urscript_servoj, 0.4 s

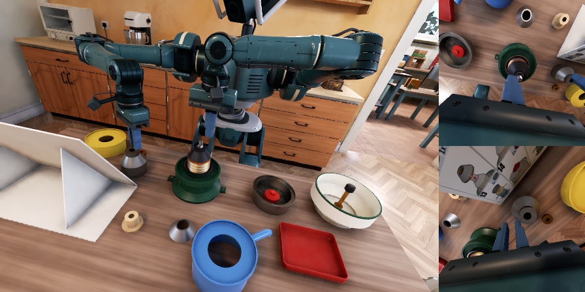R joints 91 65 -90 121 -90 87 -87, 395 -255 130, 5 4 -100, -59 -80 -6, 14. L joints 112 9 -97 96 -69 84 -96, 389 -36 217, 0 0 -100, 0 -100 0, 0. Torso joints 317. Base. Camera 852 40 481, -84 -8 -54, -17 98 13
servoj([1.5859, 1.1298, -1.5686, 2.1084, -1.5787, 1.5212, -1.5251]) # right
rq_move(223) # right
servoj([1.9560, 0.1652, -1.6981, 1.6707, -1.2015, 1.4737, -1.6767]) # left
rq_move(255) # left
set_torso([0.317])
set_base([0.000, 0.000, 0.0000])

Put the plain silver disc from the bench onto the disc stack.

servoj([1.9246, 0.0925, -1.7086, 1.6415, -1.2175, 1.4458, -1.6382]) # left
rq_move(162) # left
set_base([0.000, 0.000, -0.0001])
